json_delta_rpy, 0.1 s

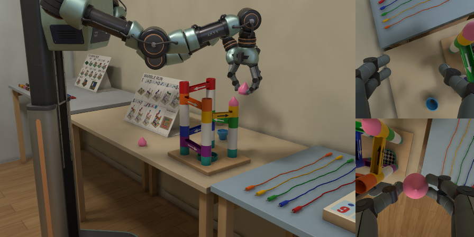R 664 -115 333, -2 13 -99, 84 -53 -9, 32, tips 0 -25 145, 12 25 147, -12 24 146. L 696 158 317, 43 -28 -86, -86 -42 -30, 77, tips 0 47 146, 12 -46 147, -12 -46 146. Base. Camera 572 -1389 566, -11 96 -26, 99 11 -1

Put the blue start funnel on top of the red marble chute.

{"right": {"grip": 0.14}, "left": {"position": {"x": -3.1, "y": 12.1, "z": -14.8}, "rotation": {"roll": -0.4, "pitch": 0.9, "yaw": 2.3}}}
